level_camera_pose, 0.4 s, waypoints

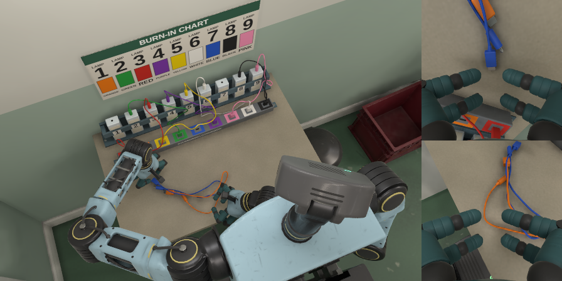R -1 1261 330, -72 68 11, 15 -1 99, 21, tips 19 -19 109, 19 19 109, -19 19 109, -19 -19 109. L -230 1282 446, 0 100 0, -70 0 -71, 23, tips 19 19 109, 19 -19 109, -19 -19 109, -19 19 109. Base. Camera 2125, -1 91 41, 100 1 0
R500815333428568511515499599021t500500500i500500500m500500500r500500500 L442820361500600500430500429023t500500500i500500500m500500500r500500500 B500500500

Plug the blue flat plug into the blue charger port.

R495821335428568511515499599007t500509500i500492500m500492500r500508500 L442826362501600500435500424023m500499500
